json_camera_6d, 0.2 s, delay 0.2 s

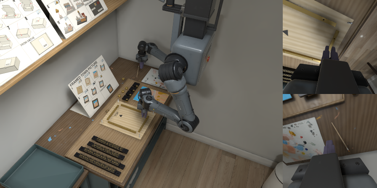R 2 -239 2153, -2 74 67, -88 -33 33, 0. L 21 151 1738, -2 74 67, 97 19 -17, 8. Base. Camera 1370, 2 -74 -68
{"right": {"position": [0.002, -0.239, 2.153], "rotation": [-0.471, 0.585, -0.661, -0.882, -0.332, 0.335], "gripper": 0.000}, "left": {"position": [0.021, 0.151, 1.738], "rotation": [0.251, -0.647, 0.720, 0.968, 0.186, -0.171], "gripper": 0.008}, "base": [0.000, 0.000, 0.000]}

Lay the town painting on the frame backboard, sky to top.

{"right": {"position": [0.028, -0.208, 2.122], "rotation": [-0.716, 0.457, -0.528, -0.697, -0.496, 0.517], "gripper": 0.000}, "left": {"position": [0.024, 0.126, 1.765], "rotation": [-0.061, -0.676, 0.735, 0.998, -0.025, 0.060], "gripper": 0.000}, "base": [0.000, 0.000, 0.000]}
